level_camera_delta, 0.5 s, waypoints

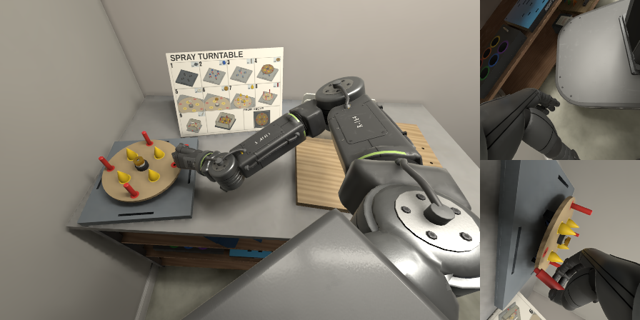R -159 441 380, -21 39 90, -97 1 -23, 11, tips 13 29 104, 20 52 105, 6 53 105, -8 35 48, -18 35 44. L -249 943 -163, -14 89 -44, -27 -46 -84, 81, tips 13 10 103, 18 -89 104, 3 -90 105, -11 -90 102, -24 -88 86. Base. Head -32 52. Camera 1375, 0 79 62, 100 0 0

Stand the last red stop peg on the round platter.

R463489485534466514489t500506498i499498500m500497500r500498502l501499501 L500500500500500500500 B500500500
